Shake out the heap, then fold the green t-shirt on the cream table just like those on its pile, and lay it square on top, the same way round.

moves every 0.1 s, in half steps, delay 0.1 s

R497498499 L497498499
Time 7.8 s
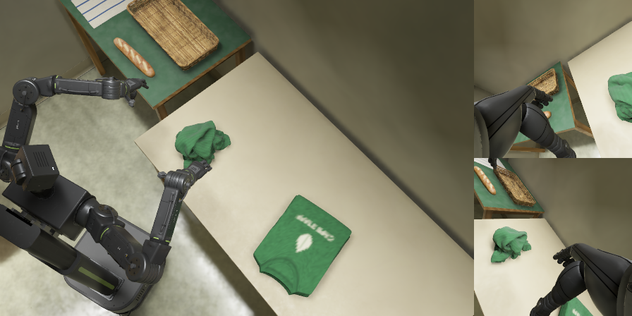C566 R445914412500600500550500586081t513490603i518589604m503590605r489590602l476588586e409887323 L383924505500600500450500414081t513510603i518411604m503410605r489410602l476412586e294874482

B501496495
B504487482
B507476465
B510465451
B512457441
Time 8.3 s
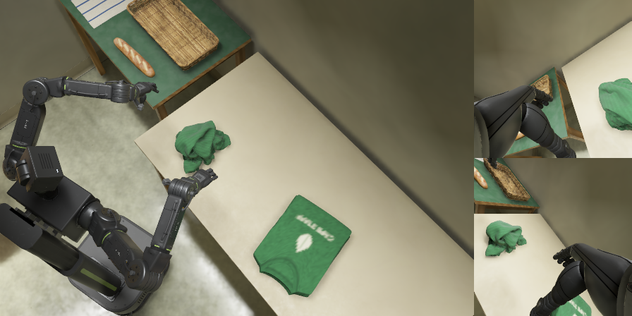C566 R455914397500600500558500581081t513490603i518589604m503590605r489590602l476588586e412887311 L403924495500600499442500419081t513510603i518411604m503410605r489410602l476412586e314874480

B513453435
B512454435
B511458441
B509466451
B507476466
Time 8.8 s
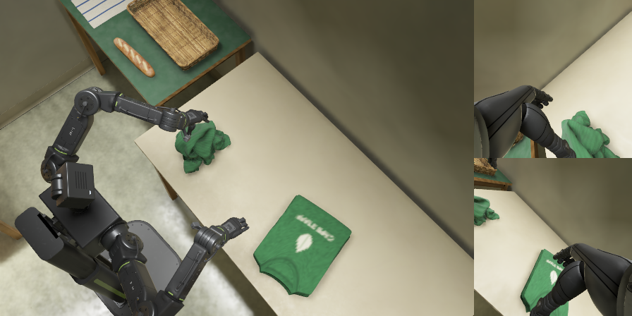C566 R479914354499600500575500566081t513490603i518589604m503590605r489590602l476588586e416887281 L450924461499600500425500434081t513510603i518411604m503410605r489410602l476412586e358874468

B504488483
hold
hold
hold
hold
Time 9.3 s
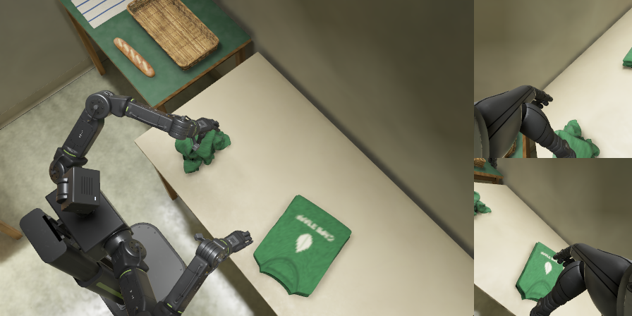C566 R479914349500600500577500564081t513490603i518589604m503590605r489590602l476588586e416887277 L453924458500600500423500436081t513510603i518411604m503410605r489410602l476412586e363874466

hold
hold
hold
hold
hold
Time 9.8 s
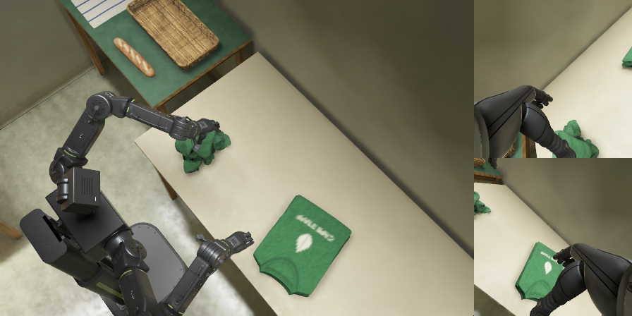C566 R480914349499600500577500564081t513490603i518589604m503590605r489590602l476588586e416887277 L454924457500600500423500436081t513510603i518411604m503410605r489410602l476412586e363874466

hold
hold
hold
hold
L493506499496506500500
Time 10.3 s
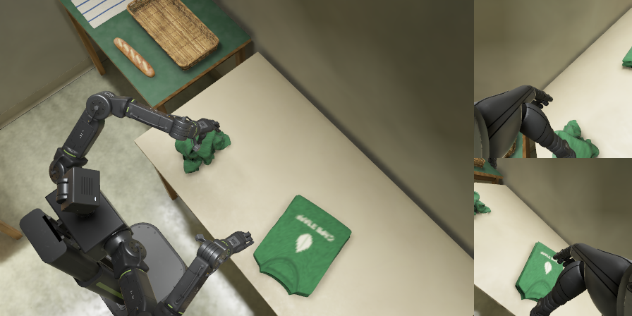C566 R480914349499600500577500564081t513490603i518589604m503590605r489590602l476588586e416887277 L454924457500600500423500436081t513510603i518411604m503410605r489410602l476412586e363874466

L487518493486516503500
L478534485473530508500
L466544480458544507500
L455546481448556502500e458590592
L441538489440566488500
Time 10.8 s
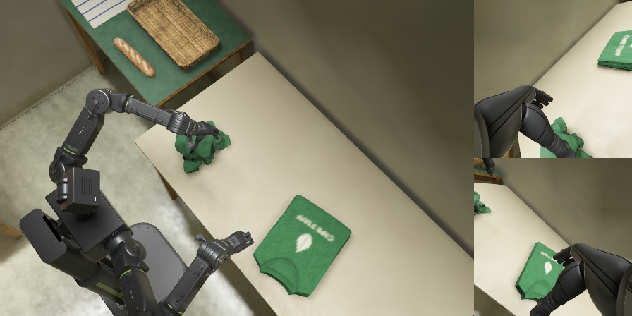C566 R480914348499600500577500564081t513490603i518589604m503590605r489590602l476588586e416887277 L449931453493598479410485459081t513510603i518411604m503410605r489410602l476412586e359884477

L429524505438568471500
L418510530441564453500
L407496559449552434500
L396488588465536421500
L383484611482516414500
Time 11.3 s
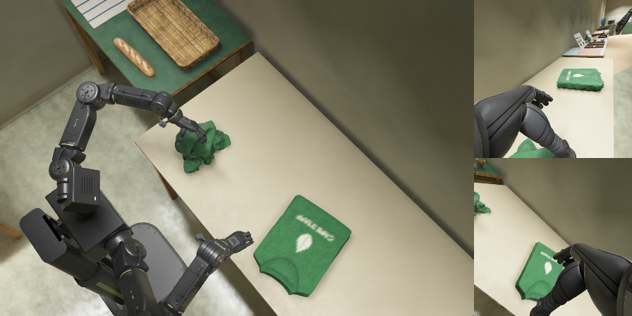C566 R480914349499600500577500564081t513490603i518589604m503590605r489590602l476588586e416887277 L433933459509582444401514505081t513510603i518411604m503410605r489410602l476412586e333913497

L375484625501498415500
L369484626519484423500
L371484618535476435500
L379484600543472451500
L396484581547474465500
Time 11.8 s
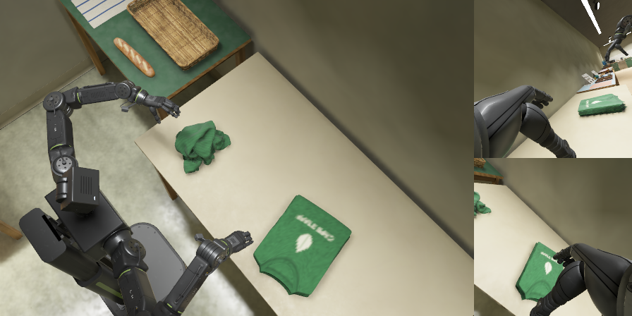C566 R480914349499600500577500564081t513490603i518589604m503590605r489590602l476588586e416887277 L407929486557571459423564504081t513510603i518411604m503410605r489410602l476412586e293926494

L414484560546476476500
L437486542540482485500
L457490526528488493500
L477494513517494497500
hold
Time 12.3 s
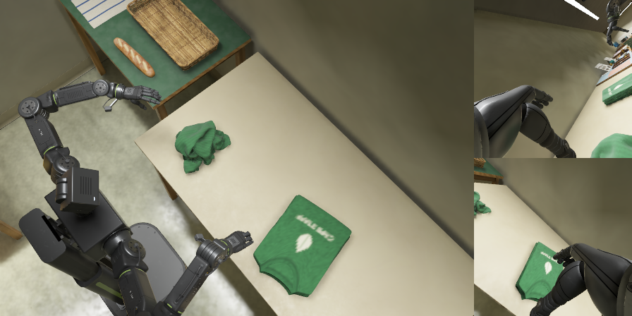C566 R480914349499600500577500564081t513490603i518589604m503590605r489590602l476588586e416887277 L394927496569571486430571512081t513510603i518411604m503410605r489410602l476412586e278920486

L496498500
hold
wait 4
L496498497
hold
hold
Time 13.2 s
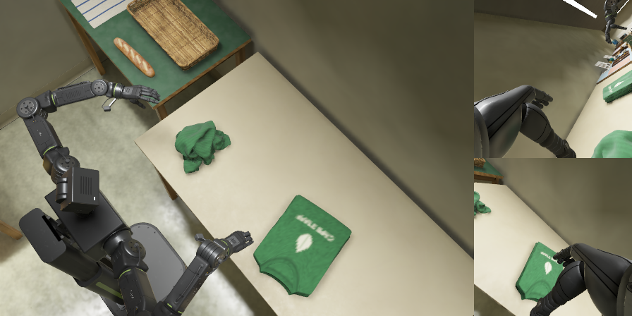C566 R480914349499600500577500564081t513490603i518589604m503590605r489590602l476588586e416887277 L394927496569571487430571513081t513510603i518411604m503410605r489410602l476412586e277920486

hold
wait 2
R502504499503502501500
R512514500506504503500e512518498
R524530505513508507500e528538496
R540552514520514512500e546562497
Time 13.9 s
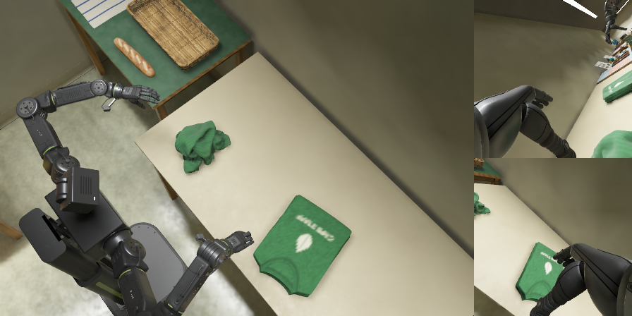C566 R481915349498600502578500563081t513490603i518589604m503590605r489590602l476588586e418890277 L394927496569571487430571513081t513510603i518411604m503410605r489410602l476412586e277920486

R551574529528518517500e561582503
R558596550531520522500e577598514
R557614581532518524500e588612531
R548626615531516526500e597616554
R534632651528512526500e601618579 Le499500498
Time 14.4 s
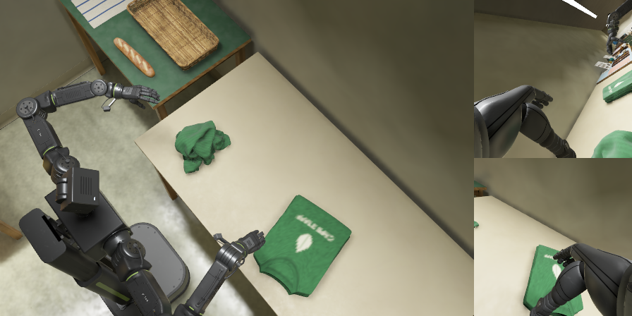C566 R493935360485596524586500552081t513490603i518589604m503590605r489590602l476588586e436912282 L394926496569571487430571513081t513510603i518411604m503410605r489410602l476412586e277920486

R512630686525508525500e602612604
R485618715521502521500e596600630
R456602733516496516500e587578648
R430586739512492509500e574562665
R409566730508488502500e558544669
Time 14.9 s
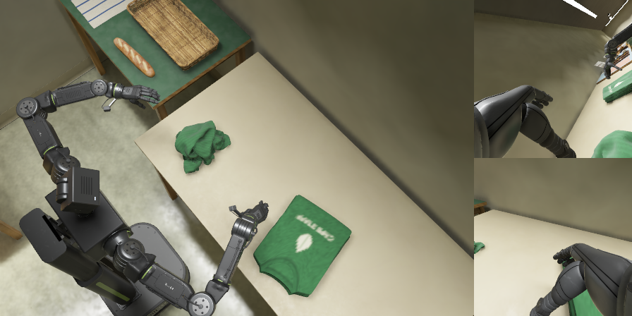C566 R492961404469586540586508550081t513490603i518589604m503590605r489590602l476588586e456933310 L394927496569571487430570513081t513510603i518411604m503410605r489410602l476412586e277920486

R394548713507486496500e542522665
R390534685505484493500e527506655
R393524654506484490500e514496632
R407516621505486488500e504496610
R427508587504488491500e499494581
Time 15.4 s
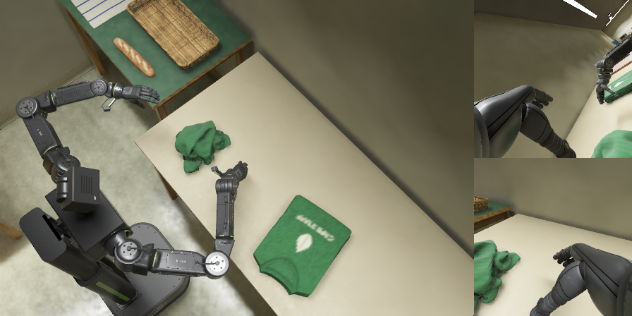C566 R470971447466586539580504560081t513490603i518589604m503590605r489590602l476588586e462935342 L394927496569571487430571513081t513510603i518411604m503410605r489410602l476412586e277919486

R451504552503492494500e498494554
R475500525
hold
R497498499
hold
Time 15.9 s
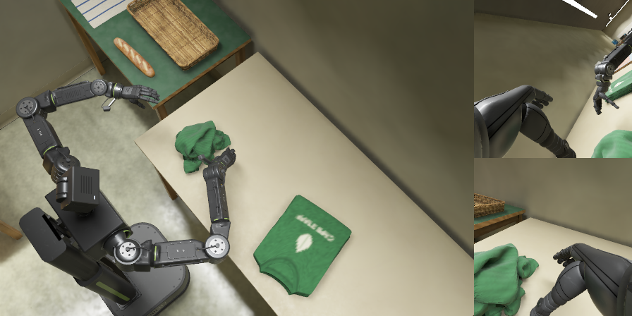C566 R462972457468587539577500564081t513490603i518589604m503590605r489590602l476588586e462934349 L394927496569571487430571513081t513510603i518411604m503410605r489410602l476412586e277919486

hold
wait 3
R499498494
hold
hold
hold
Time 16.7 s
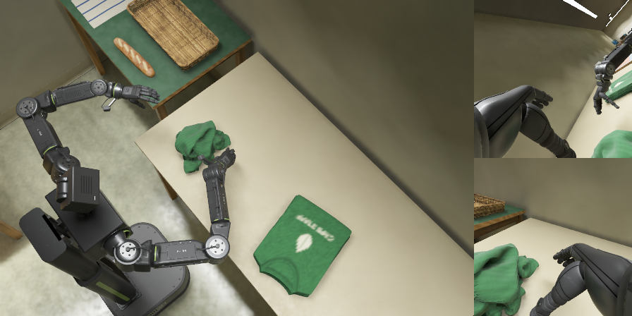C566 R462972456468586539577500564081t513490603i518589604m503590605r489590602l476588586e462934348 L394927496569571487430571513081t513510603i518411604m503410605r489410602l476412586e277920486

R499500498t500501501i500499501m500498500r500498500l500499501
R498504501t500507501i500493501m500493500r500493500l500495503
R495510503t500511501i500488501m500488500r500488500l500491504
R491516505t500515501i500490500m500488500r500488500l501491504
R488522507t500513500i500494499m500488500r500488500l501492503
R487526510t500512500i500493499m500488500r500488500l500491502
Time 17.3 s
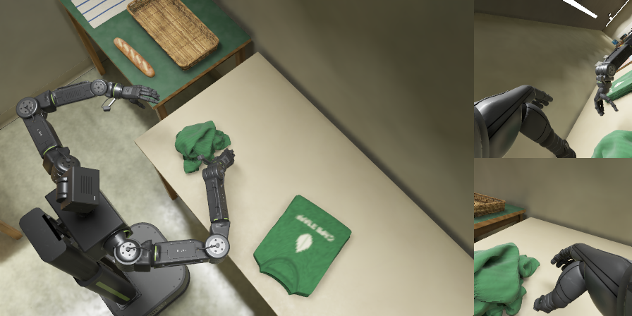C566 R461975457468587539577500564058t513505605i518575606m503575605r490575602l477577591e462936349 L394927496569571487430571513081t513510603i518411604m503410605r489410602l476412586e277920486

R486530512t500512500i500490500m500488500r500488500l500487501
R484534513t500505500i500489500m500489500r500490500l500488500
R484536513t500503500m500495500r500495500l500496500
R483536514t500503500i500495500m500497500r500497500l500497500
R484536513i500497500l500499500
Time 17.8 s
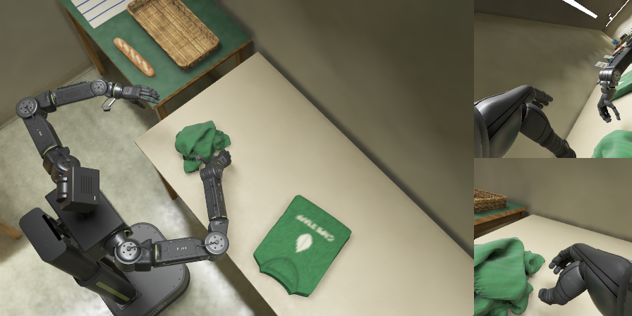C566 R458982461468587539577500564035t513515605i518563606m503562605r490562602l477564592e460940353 L394927496569571487430571513081t513510603i518411604m503410605r489410602l476412586e277919486

R483536514i500497500m500498500
R484534513t501512497i500492498m500496499
R484534513t500501500i500499500m500499500
R488530511i500502500m500501500e492512518
R489528509
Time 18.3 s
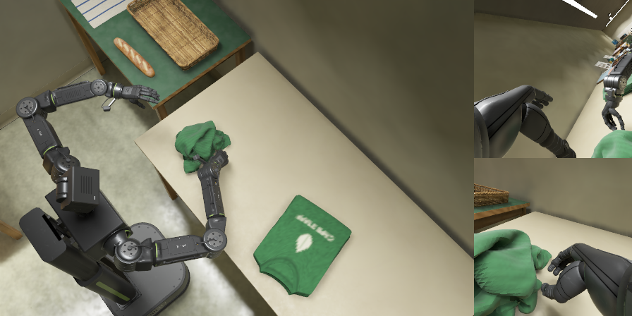C566 R455990464468587539577500564027t513520604i518559605m503559605r490561602l477563592e458945357 L394927496569571487430571513081t513510603i518411604m503410605r489410602l476412586e277919486

R489524509
R491522508
R492520507
R491520508
R491520508
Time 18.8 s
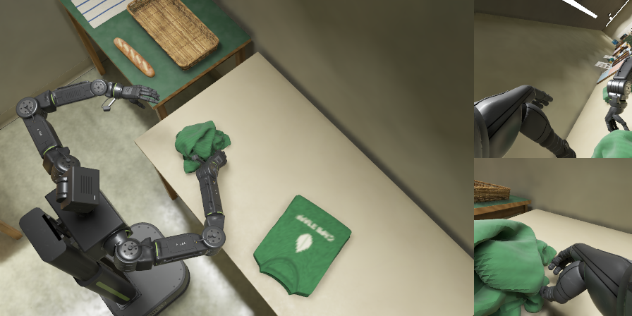C566 R452996467468586539577500564030t513518605i518561605m503561605r490561602l477563592e456947360 L394927496569571487430571513081t513510603i518411604m503410605r489410602l476412586e277920486

R492520507
R494516506
R493514504
R495510503
hold
